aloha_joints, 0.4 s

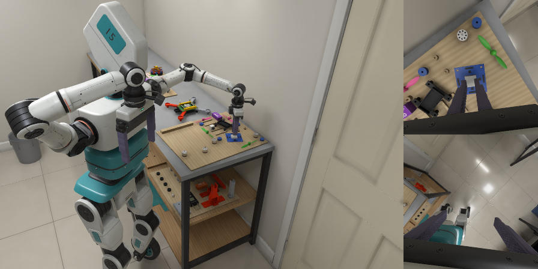R joints 155 42 -113 106 -39 102 -121, 318 -194 403, 0 0 -100, 0 -100 0, 128. L joints 44 89 -54 84 -90 80 28, 367 597 49, 0 0 -100, 54 -84 0, 21. Torso joints 395. Base. Camera 881 -875 1020, -37 75 -54, 89 46 3
[0.771, 1.550, -0.950, 1.469, -1.570, 1.391, 0.480, 0.16, 2.712, 0.740, -1.969, 1.851, -0.688, 1.774, -2.110, 1.00, 0.395, 0.000, 0.000, 0.000]

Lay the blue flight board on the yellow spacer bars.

[0.771, 1.550, -0.950, 1.469, -1.570, 1.390, 0.480, 0.37, 2.712, 0.740, -1.969, 1.851, -0.688, 1.774, -2.110, 1.00, 0.395, 0.000, 0.000, 0.000]
